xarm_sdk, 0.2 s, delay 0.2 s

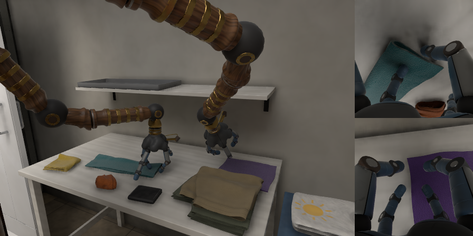R 872 -315 94, 66 -10 -74, -62 -62 -47, 60, tips 0 -40 179, 40 0 179, 0 40 179, -40 0 179. L 669 -27 21, 0 6 -100, -4 -100 -6, 44, tips 0 32 179, 146 0 158, 0 -31 178, -146 0 157. Base. Camera -216 -629 545, 85 45 -25, 46 -89 -3
right.set_servo_cartesian([872.1, -314.7, 93.6, -147.7, -28.2, -61.6])
right.set_gripper_position(259)
right.move_thumb(0.0, -39.6, 179.0)
right.move_index(39.6, -0.2, 178.9)
right.move_middle(0.0, 39.5, 178.5)
right.move_ring(-39.9, 0.5, 178.9)
left.set_servo_cartesian([668.8, -27.5, 20.6, -176.4, 0.2, -2.3])
left.set_gripper_position(190)
left.move_thumb(0.0, 32.0, 178.7)
left.move_index(145.8, 0.0, 157.6)
left.move_middle(0.1, -31.2, 178.2)
left.move_ring(-146.0, 0.1, 157.2)
base.move(0.0, 0.0, 0.0)

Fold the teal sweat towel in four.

right.set_servo_cartesian([872.2, -314.7, 93.5, -147.7, -28.2, -61.6])
right.set_gripper_position(260)
right.move_thumb(0.0, -39.2, 179.0)
right.move_index(39.7, -0.2, 178.8)
right.move_middle(0.0, 38.9, 178.5)
right.move_ring(-40.0, 0.5, 178.9)
left.set_servo_cartesian([667.9, -27.5, 16.0, -176.5, 0.2, -2.3])
left.set_gripper_position(195)
left.move_thumb(0.0, 32.7, 179.0)
left.move_index(146.0, 0.0, 157.4)
left.move_middle(-0.6, -32.3, 178.7)
left.move_ring(-146.1, 0.1, 157.1)
base.move(0.1, -0.2, 0.0)
